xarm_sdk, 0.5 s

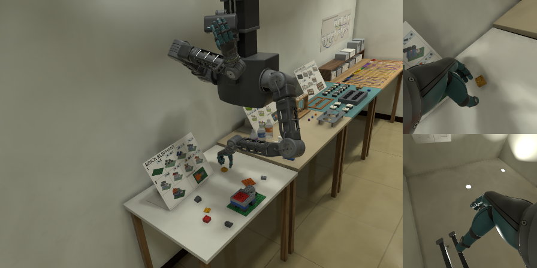R 396 159 1702, 11 -41 91, 63 73 25, 96, tips 15 -12 123, 21 106 124, 4 106 125, -13 107 122. L 137 -70 836, -1 0 -100, 7 100 0, 50, tips 15 -15 124, 24 -80 125, 6 -80 125, -10 -40 66. Base. Camera 1350 999 1862, -62 -64 -44, -68 73 -11
right.set_servo_cartesian([396.3, 159.2, 1701.6, 15.7, 20.0, -35.5])
right.set_gripper_position(850)
right.move_thumb(15.0, -12.0, 123.1)
right.move_index(21.1, 105.6, 124.2)
right.move_middle(4.0, 106.3, 125.3)
right.move_ring(-12.5, 106.7, 121.6)
left.set_servo_cartesian([136.7, -69.6, 836.5, 180.0, -0.3, 176.0])
left.set_gripper_position(445)
left.move_thumb(15.3, -14.6, 124.1)
left.move_index(23.6, -79.7, 125.3)
left.move_middle(6.0, -79.9, 124.9)
left.move_ring(-10.0, -40.1, 65.8)
base.move(0.0, 0.0, 0.0)

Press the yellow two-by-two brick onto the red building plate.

right.set_servo_cartesian([396.3, 159.1, 1701.3, 15.6, 19.9, -35.5])
right.move_thumb(14.9, -12.0, 123.1)
left.set_servo_cartesian([117.5, -107.6, 814.6, 179.8, -0.4, 175.3])
left.set_gripper_position(454)
left.move_thumb(15.4, -13.6, 124.1)
left.move_index(23.5, -80.2, 125.3)
left.move_middle(6.0, -80.3, 124.9)
left.move_ring(-10.0, -40.1, 66.0)
base.move(-0.1, 0.0, 0.0)
